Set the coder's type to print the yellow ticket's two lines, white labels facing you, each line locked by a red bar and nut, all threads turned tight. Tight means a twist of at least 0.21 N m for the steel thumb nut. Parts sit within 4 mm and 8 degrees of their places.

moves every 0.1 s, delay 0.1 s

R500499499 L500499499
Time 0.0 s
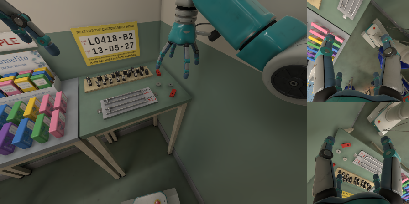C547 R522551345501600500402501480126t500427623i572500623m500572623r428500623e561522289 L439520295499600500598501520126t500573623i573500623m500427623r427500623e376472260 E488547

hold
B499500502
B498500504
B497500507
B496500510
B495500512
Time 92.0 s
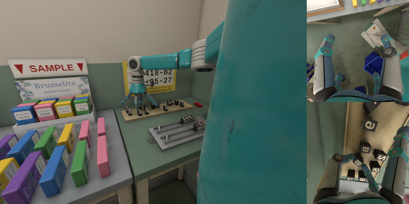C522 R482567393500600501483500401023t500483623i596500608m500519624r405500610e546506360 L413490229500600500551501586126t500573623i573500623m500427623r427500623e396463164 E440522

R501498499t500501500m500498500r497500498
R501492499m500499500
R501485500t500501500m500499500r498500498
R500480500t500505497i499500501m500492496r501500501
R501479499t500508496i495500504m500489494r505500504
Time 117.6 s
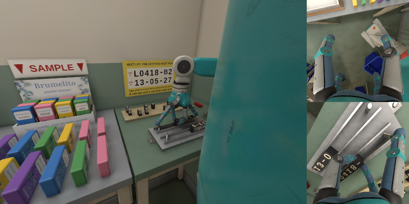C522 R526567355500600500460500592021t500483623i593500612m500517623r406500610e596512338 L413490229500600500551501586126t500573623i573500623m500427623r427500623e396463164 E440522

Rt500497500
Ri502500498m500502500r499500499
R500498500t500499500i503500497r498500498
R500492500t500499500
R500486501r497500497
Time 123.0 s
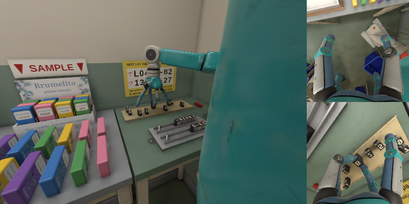C522 R505558376500600501459499591017t500485623i578500621m500515622r422500621e576511352 L413490229500600500551501586126t500573623i573500623m500427623r427500623e396463164 E440522

R534499453i499500500m500491496r501500500
R530499459t500506497i498500500r501500500
R522499470i498500501m500492496
R514499480t500505498i501500500m500493497r499500500
R508499490500501500500r498500499
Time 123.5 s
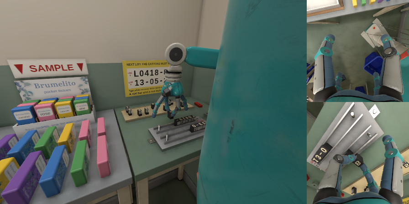C522 R520558355500600500459500591018t500484623i575500622m500516623r425500622e592510343 L413490229500600500551501586126t500573623i573500623m500427623r427500623e396463164 E440522

R504499496i502500499r497500499
R501499499t500505498i502500499m500494497
Rt500504498i503500498r497500499
Ri503500498m500495498r497500498
Ri511500493r489500493
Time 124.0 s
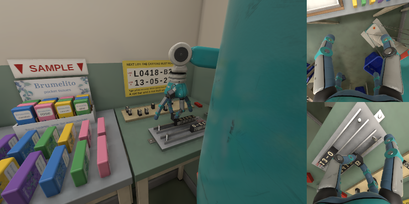C522 R522558353500600500459500591018t500484623i579500620m500516623r420500620e593510342 L413490229500600500551501586126t500573623i573500623m500427623r427500623e396463164 E440522

Ri515500490r487500491
Ri515500489r487500491
Ri511500491r489500491
hold
hold
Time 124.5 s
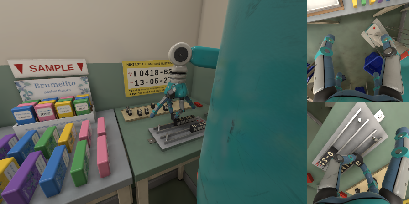C522 R522558353500600500459500591018t500484623i597500608m500516623r404500608e593510342 L413490229500600500551501586126t500573623i573500623m500427623r427500623e396463164 E440522

hold
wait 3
R500501499
R501503499
R501507500500501500500
R500511500
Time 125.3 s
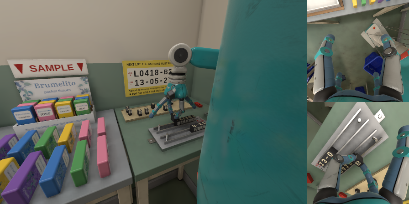C522 R522559353500600500459500591018t500484623i597500607m500516623r402500607e593510342 L413490229500600500551501586126t500573623i573500623m500427623r427500623e396463164 E440522

R500513500
R501513500
R502509500
R502505500
R502503500
